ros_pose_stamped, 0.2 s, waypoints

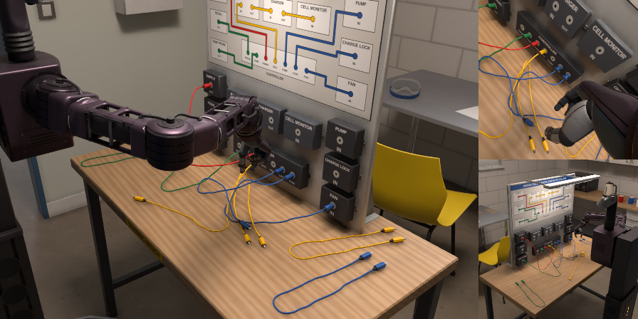R 480 -321 999, -23 6 -97, 96 17 -22, 18, tips 12 18 103, 14 61 106, 5 37 62, -8 34 55, -18 33 50. Base. Camera -196 -1166 1568, 54 71 -45, 79 -61 0
pose: {position: {x: 0.4800, y: -0.3208, z: 0.9987}, orientation: {x: -0.643, y: -0.756, z: 0.054, w: 0.109}}
gripper: {position: 0.0184}
thumb: {thumb_x: 0.0117, thumb_y: 0.0177, thumb_z: 0.1033}
index: {index_x: 0.0139, index_y: 0.0609, index_z: 0.1063}
middle: {middle_x: 0.0053, middle_y: 0.0365, middle_z: 0.0621}
ring: {ring_x: -0.0084, ring_y: 0.0342, ring_z: 0.0550}
little: {little_x: -0.0176, little_y: 0.0329, little_z: 0.0497}
base: {forward: 0.0000, left: 0.0000, turn_left: 0.000}

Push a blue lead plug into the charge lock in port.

pose: {position: {x: 0.4779, y: -0.3104, z: 0.9724}, orientation: {x: -0.616, y: -0.775, z: 0.140, w: 0.015}}
gripper: {position: 0.0177}
thumb: {thumb_x: 0.0117, thumb_y: 0.0187, thumb_z: 0.1043}
index: {index_x: 0.0137, index_y: 0.0609, index_z: 0.1063}
middle: {middle_x: 0.0053, middle_y: 0.0364, middle_z: 0.0623}
ring: {ring_x: -0.0084, ring_y: 0.0342, ring_z: 0.0551}
little: {little_x: -0.0172, little_y: 0.0330, little_z: 0.0496}
